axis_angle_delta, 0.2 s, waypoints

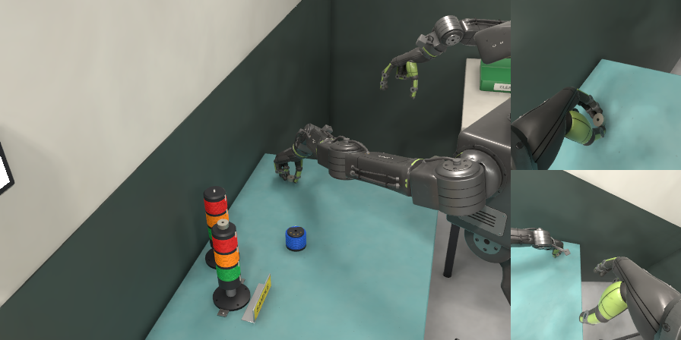R 464 -193 1116, 1 21 -98, 100 1 1, 83, tips 15 -2 124, 24 95 126, 7 96 125, -10 40 66, -22 39 60. L 700 38 815, 0 0 -100, -100 -8 0, 22, tips 15 -27 125, 24 -64 126, 6 -63 126, -10 -40 66, -21 -39 60. Base. Camera -371 1116 1798, 64 -55 -53, -68 -73 -6

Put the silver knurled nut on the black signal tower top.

right position: 0.0 0.0 0.0; gripper: 8.3; index: 0.0 0.0 0.0; middle: 0.0 0.1 0.0; ring: 0.0 0.0 0.0; little: 0.0 0.0 0.0
left position: -0.1 0.0 -0.2; rotation: 0.47 0.88 -0.05 0.2; gripper: 0.5; thumb: 0.1 -0.9 -0.2; index: -0.1 0.6 -0.2; middle: 0.0 0.4 -0.2; ring: 0.0 0.0 -0.1; little: 0.0 0.0 -0.1
base: 0.0 0.0 0.0
